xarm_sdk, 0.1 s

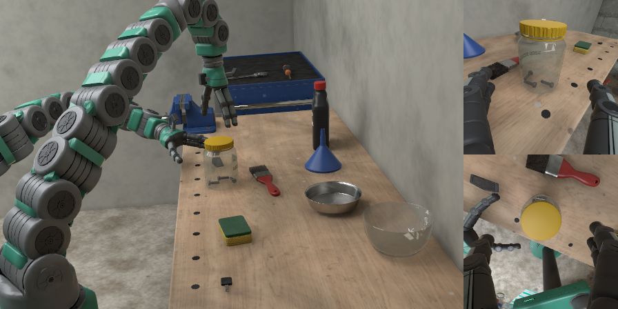R 717 -208 1095, 0 -1 -100, -37 -93 0, 126, tips 0 -75 145, 12 74 147, -12 74 146. L 731 -107 962, -15 -96 -22, -99 15 1, 126, tips 0 75 145, 12 -74 147, -12 -74 147. Camera -549 -1213 1570, 75 57 -35, 58 -81 -7
right.set_servo_cartesian([717.4, -207.9, 1094.5, 179.8, -0.2, -21.5])
right.set_gripper_position(850)
right.move_thumb(0.0, -75.4, 145.3)
right.move_index(11.5, 74.2, 146.7)
right.move_middle(-11.5, 74.2, 146.1)
left.set_servo_cartesian([730.9, -106.6, 962.1, 178.7, -77.2, -97.3])
left.set_gripper_position(850)
left.move_thumb(0.0, 75.0, 145.4)
left.move_index(11.5, -74.3, 146.9)
left.move_middle(-11.5, -73.8, 146.5)

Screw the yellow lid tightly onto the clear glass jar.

right.set_servo_cartesian([717.5, -207.6, 1095.0, 179.7, -0.2, -21.4])
right.move_thumb(0.0, -74.7, 145.4)
right.move_index(11.5, 74.0, 146.4)
right.move_middle(-11.5, 74.1, 146.2)
left.set_servo_cartesian([732.8, -91.1, 973.2, 178.6, -77.3, -97.6])
left.move_thumb(0.0, 74.4, 145.5)
left.move_index(11.5, -74.2, 147.0)
left.move_middle(-11.5, -73.9, 146.0)
